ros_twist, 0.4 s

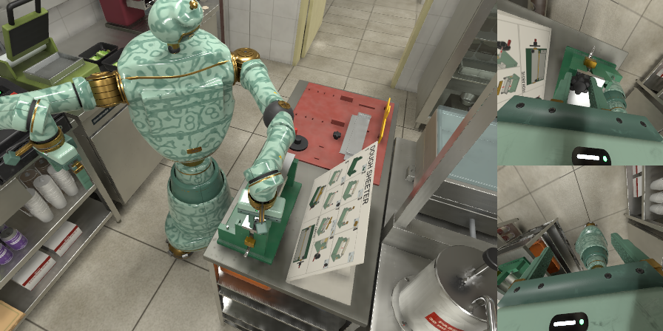R 359 -359 1140, 0 0 -100, -77 -64 0, 110. L 626 92 1056, 0 0 -100, -58 -82 0, 32. Base. Camera 1009 -86 1780, -62 23 -75, 33 94 1

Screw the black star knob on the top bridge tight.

right_twist: {linear: {x: 0.000, y: 0.000, z: 0.000}, angular: {x: 0.00, y: 0.00, z: 0.00}}
right_gripper: {position: 0.110}
left_twist: {linear: {x: 0.000, y: 0.001, z: 0.000}, angular: {x: -0.01, y: 0.01, z: -2.07}}
left_gripper: {position: 0.000}
cmd_vel: {linear: {x: 0.000, y: 0.000}, angular: {z: 0.000}}
